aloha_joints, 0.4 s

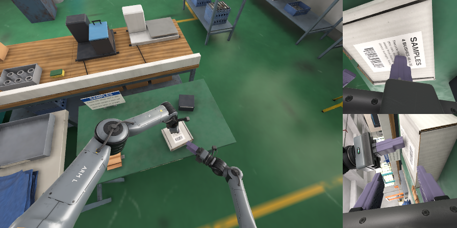R joints -13 6 7 78 -58 10 -107, 414 -108 906, 63 76 -16, -9 -13 -99, 60. L joints 68 -4 -115 44 -49 9 -127, 520 -39 881, -3 -23 -97, 100 -1 -3, 0. Torso joints 600. Base. Head 0 63. Camera 223 0 1714, 45 0 -89, 0 -100 0
[1.193, -0.070, -1.999, 0.775, -0.858, 0.163, -2.209, 0.00, -0.221, 0.100, 0.123, 1.358, -1.009, 0.176, -1.866, 0.64, 0.600, 0.000, 0.000, 0.000, 0.000, 1.099]

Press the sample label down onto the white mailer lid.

[1.183, -0.057, -1.989, 0.831, -0.850, 0.120, -2.183, 0.00, -0.222, 0.100, 0.123, 1.359, -1.009, 0.175, -1.866, 0.64, 0.601, 0.000, 0.000, 0.000, -0.001, 1.099]
